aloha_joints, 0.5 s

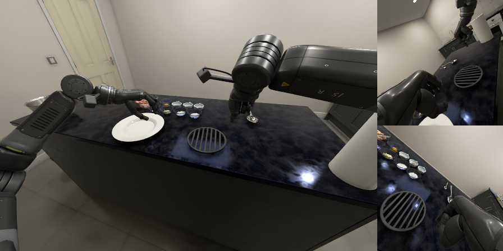R joints 126 16 -92 90 -102 85 -106, 549 4 1064, 5 0 -100, 100 0 5, 0, tips 21 45 81, 17 48 125, 6 43 75, -10 40 66, -22 39 60. L joints 76 72 -38 100 109 -63 -18, 522 314 1060, 29 -30 -91, -67 62 -42, 28, tips 15 -26 124, 21 -68 125, 4 -69 125, -12 -70 122, -28 -72 109. Torso joints 195. Camera 156 30 1297, 78 27 -56, 30 -95 -4
[1.322, 1.265, -0.662, 1.740, 1.895, -1.094, -0.322, 0.29, 0.015, -0.026, 0.124, 0.021, -0.068, 0.125, 0.004, -0.069, 0.125, -0.012, -0.070, 0.122, -0.028, -0.072, 0.109, 2.196, 0.288, -1.602, 1.571, -1.777, 1.480, -1.845, 0.00, 0.021, 0.045, 0.081, 0.017, 0.048, 0.125, 0.006, 0.043, 0.075, -0.010, 0.040, 0.066, -0.022, 0.039, 0.060, 0.195]

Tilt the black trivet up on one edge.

[1.227, 1.096, -0.643, 1.604, 2.105, -1.059, -0.764, 0.31, 0.015, -0.025, 0.124, 0.021, -0.069, 0.126, 0.004, -0.069, 0.125, -0.012, -0.070, 0.122, -0.027, -0.072, 0.109, 2.095, 0.265, -1.678, 1.580, -1.909, 1.385, -1.778, 0.00, 0.022, 0.045, 0.081, 0.017, 0.048, 0.125, 0.006, 0.043, 0.075, -0.010, 0.040, 0.067, -0.022, 0.039, 0.059, 0.195]
